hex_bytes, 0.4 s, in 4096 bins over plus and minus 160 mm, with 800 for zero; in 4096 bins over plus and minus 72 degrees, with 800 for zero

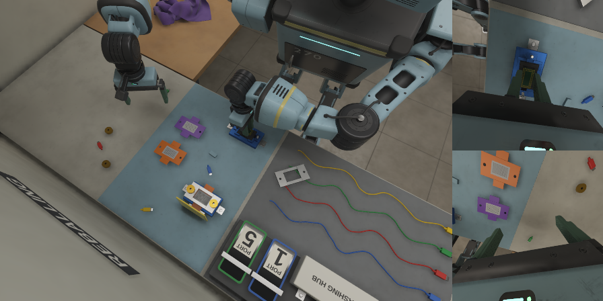R -257 660 474, 0 100 0, -100 0 -5, 110. L 71 765 424, 17 98 -11, -54 0 -84, 23. Base. Camera 811, -1 91 41, 100 1 0

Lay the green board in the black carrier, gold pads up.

8008008008008008000008017FE82E800800800D76800800800
